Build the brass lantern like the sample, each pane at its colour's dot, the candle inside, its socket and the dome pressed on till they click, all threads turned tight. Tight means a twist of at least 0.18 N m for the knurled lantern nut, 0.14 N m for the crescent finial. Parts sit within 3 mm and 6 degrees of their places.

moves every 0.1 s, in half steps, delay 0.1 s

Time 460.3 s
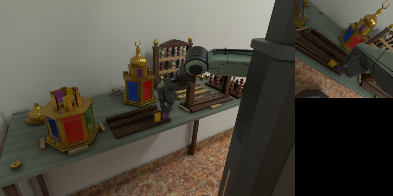C525 R520592411500600500453500588000t519548648i522566651m508552581r487549573e621526365

R500466500500496500500
R499444499500486500500t501509497m500501497r500501497
R499428499500470500500
R496420499500458500500
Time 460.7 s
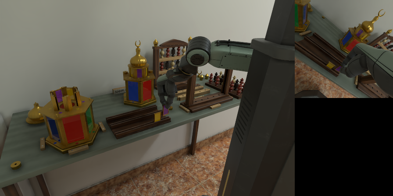C525 R520583410500600500445500584000t519548648i522565650m508553577r487550569e622525364

R490418496500454500500t502509497m500501499r499502499
R484418496501454501500
R476416494500452503500
R464410489499446501500
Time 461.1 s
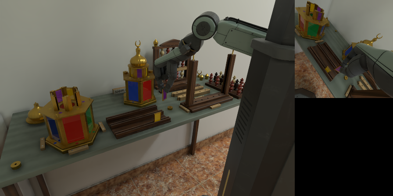C525 R517565410499600501420499560000t519548648i522565650m508554576r486552568e621525359

R454410485500442500500
R440418480500440500500
R425428475497440500500
R415444471497440500500
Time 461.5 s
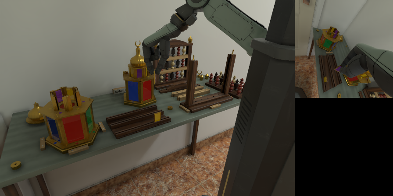C525 R506546406498600501402497520000t519548648i522565650m508554576r486552568e606530363

R407458468499440501500
R398472463499438501500
R392482460497436500500
R391492459497436500500
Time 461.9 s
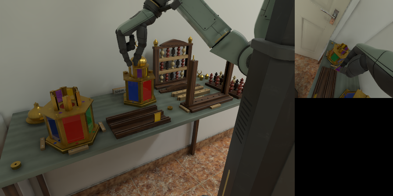C525 R485538398497600500404497473000t519548648i522565650m508554576r486552568e580531378

R391502459497436500500
R398508460496440502500
R408510464496446502500
R417510467497452503500
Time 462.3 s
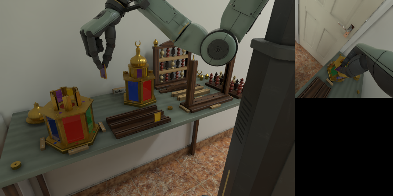C525 R462538390497600497427496432000t519548648i522565650m508554576r486552568e555525387

R422512469499456501500
R429514470499460501500
R434514471497462500500
R440514474497464500500
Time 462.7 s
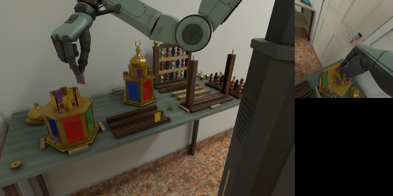C525 R445540383498600495453495412000t519548648i522565650m508554576r486552568e536515391

R444512478499466501500
R450512478500470500500
R460512482501474501500
R470514486500480503500
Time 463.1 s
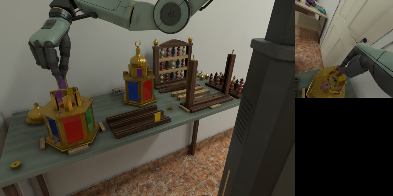C525 R434543378500600494477494403000t519548648i522565650m508554576r486552568e520502392

R486508492499490501500
Rt503509497
hold
hold
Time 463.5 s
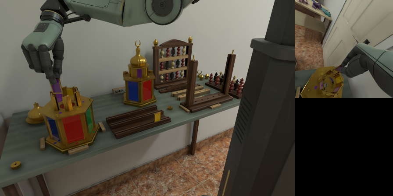C525 R431545377500600494484494402000t520548648i522565650m508554576r486552568e514496391

R500500500
hold
hold
hold
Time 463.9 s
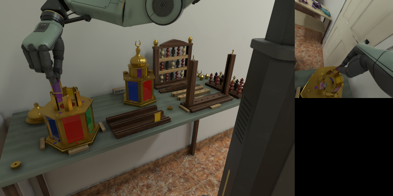C525 R431545377500600494483494402000t520548648i522565650m508554576r486552568e514496391

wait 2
R501504499500498503500
R503508500500496506500
R503510500500496503500
R500510500
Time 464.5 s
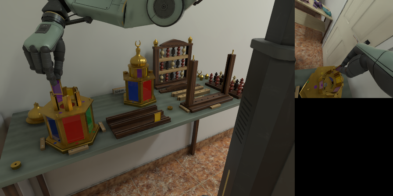C525 R431546377497600494485493401000t520548648i522565650m508554576r486552568e515497391

R500508500
R500508500
R500510500
R501508501
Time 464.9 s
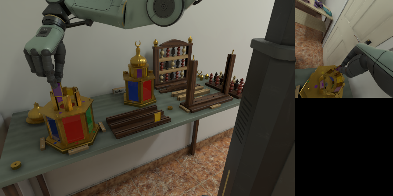C525 R431548377498600494486493401000t520548648i522565650m508554576r486552568e515497391

hold
hold
R500502500
R501516499
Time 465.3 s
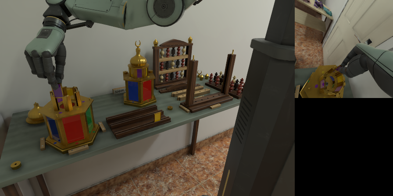C525 R431549377498600494486493401000t520548648i522565650m508554576r486552568e515497391

R501530499
R500536500
R500536500
R500532500
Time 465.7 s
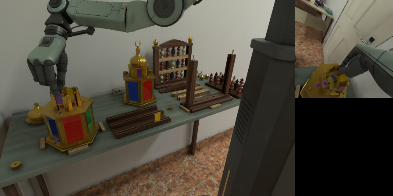C525 R431556377498600494486493401000t520548648i522565650m508554576r486552568e515497391

R500524500
hold
hold
hold
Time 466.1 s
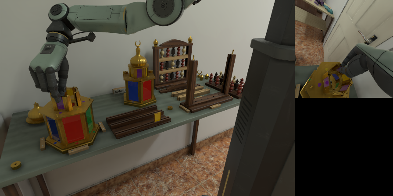C525 R431560377498600494486493401000t520548648i522565650m508554576r486552568e514497391

hold
R500502500t502504499i501495499
R500504500t500501500i500499500
Rt500499500i500501500
hold
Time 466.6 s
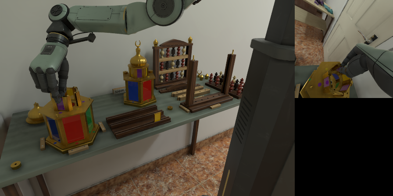C525 R431560377498600494486493401000t520547648i522566651m508554576r486552568e514497391

Rt500499500
R500496500t500501500i500499500
R500478500t500498500i499502500
R504458501500502500500t500493500i499507499m500500502r500499503
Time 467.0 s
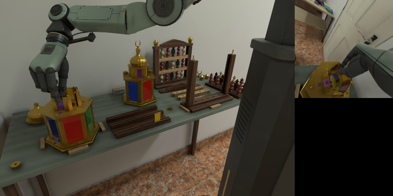C525 R431560377498600494486493401000t520546649i522567651m508554576r486552568e514497391

R514462505500514500500t500491500i498509499m500501505r501497507
R526476510500526500500t500494500i499506500m500500506r501497508
R534482513501530499500m500496507r500498507
R543490515501534499500m500497506r500499505
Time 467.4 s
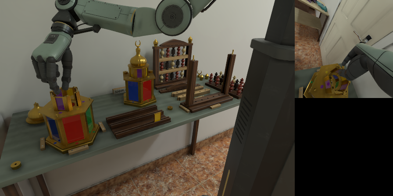C525 R434552378497600495473494404008t519538648i521575650m508554581r487549575e521503391

R549502518500540500500m500500506r500500503
R555508520500544500500m500502504
R563510523501550499500m500501503r500500501
R572514525501556499500
